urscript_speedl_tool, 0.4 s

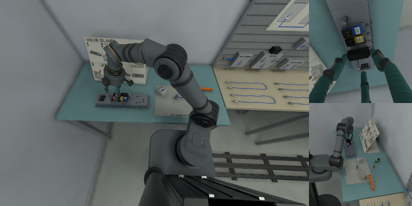R -260 543 383, -35 94 1, 45 17 -88, 65. Base. Camera 646, 0 87 49, 100 0 0

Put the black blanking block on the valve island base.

speedl(in_tool([0.006, 0.004, 0.023, -0.01, 0.00, 0.00]), a=5)
rq_move(145)
set_base([0.000, 0.000, 0.000])
